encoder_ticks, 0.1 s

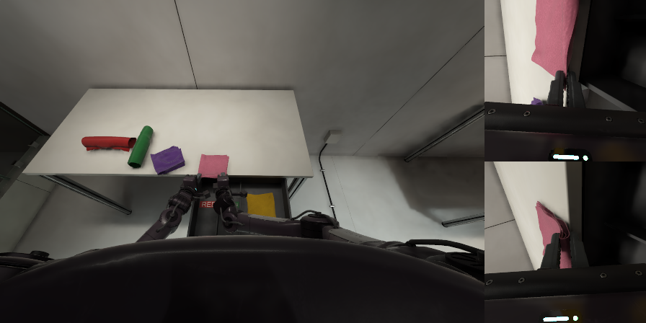R joints 23 0 -90 57 46 -38 -38, 496 96 898, 84 12 -52, -53 0 -85, 13. L joints -14 27 -25 89 11 -11 -61, 495 215 897, 84 -12 -53, -53 0 -85, 4. Torso joints 944. Base. Head 0 58. Camera 124 2 1640, 53 0 -85, 0 -100 0
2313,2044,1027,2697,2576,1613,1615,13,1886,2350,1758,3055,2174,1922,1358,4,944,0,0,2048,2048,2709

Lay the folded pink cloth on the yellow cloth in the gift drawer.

2327,2071,1005,2768,2602,1567,1593,8,1859,2370,1767,3117,2174,1884,1362,4,944,0,0,2048,2048,2708
